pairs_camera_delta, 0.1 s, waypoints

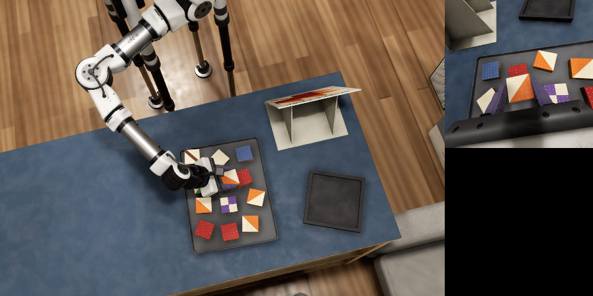R 22 94 1428, 68 7 73, 28 90 -34, 49. Base. Camera 1433, -7 -34 -94

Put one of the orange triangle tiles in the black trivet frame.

position x=+52 y=-2 z=-16 rotation rx=+0.3 ry=+1.4 rz=+3.8 grip=-11 | base forward=+0 left=+0 turn_left=+0.0
